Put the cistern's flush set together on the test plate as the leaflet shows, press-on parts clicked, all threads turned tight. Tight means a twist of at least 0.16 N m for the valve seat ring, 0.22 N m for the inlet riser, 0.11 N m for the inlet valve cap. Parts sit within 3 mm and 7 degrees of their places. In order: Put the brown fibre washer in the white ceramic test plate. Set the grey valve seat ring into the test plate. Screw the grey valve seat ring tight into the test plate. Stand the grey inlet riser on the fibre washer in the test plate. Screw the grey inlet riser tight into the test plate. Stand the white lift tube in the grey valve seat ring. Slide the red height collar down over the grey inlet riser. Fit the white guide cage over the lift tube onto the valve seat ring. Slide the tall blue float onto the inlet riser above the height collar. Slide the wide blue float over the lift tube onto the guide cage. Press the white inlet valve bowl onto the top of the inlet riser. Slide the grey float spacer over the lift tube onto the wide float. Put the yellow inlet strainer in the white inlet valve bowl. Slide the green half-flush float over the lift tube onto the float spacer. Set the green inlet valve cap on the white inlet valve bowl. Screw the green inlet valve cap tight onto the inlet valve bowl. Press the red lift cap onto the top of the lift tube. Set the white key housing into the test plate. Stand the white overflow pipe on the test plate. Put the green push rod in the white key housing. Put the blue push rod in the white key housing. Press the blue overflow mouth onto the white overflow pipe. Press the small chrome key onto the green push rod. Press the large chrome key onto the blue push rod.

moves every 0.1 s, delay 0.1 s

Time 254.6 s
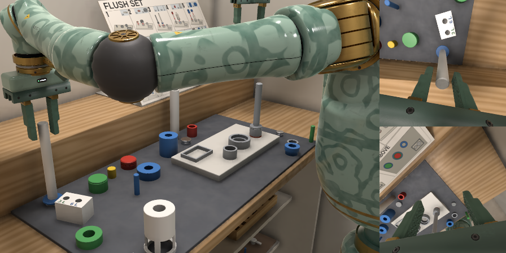C522 R546548562500600499591500542068e618492549 L430580436499600500426499433034e480531382

hold
hold
hold
L501499500500500500466
hold
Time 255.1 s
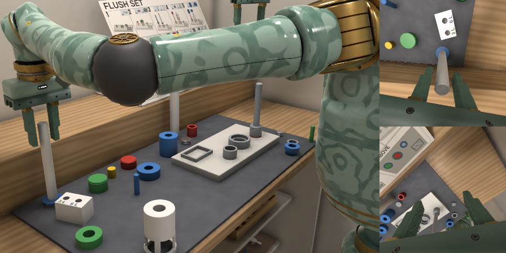C522 R546548562500600499591500542068e618492549 L430582436500600499426499433034e480532383

hold
hold
L501495500
L501486500
L508475504
L518466510
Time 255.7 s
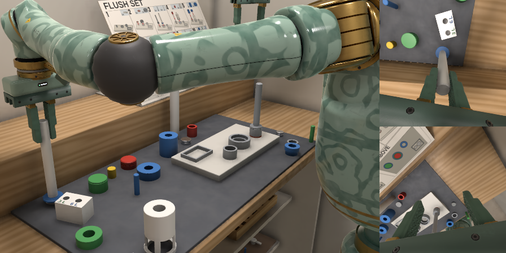C522 R546548562500600499591500542068e618492549 L430579436500600499426499433019e480531383

L530467517
L539475523500500499500
L545485527
L547493527
L547497528
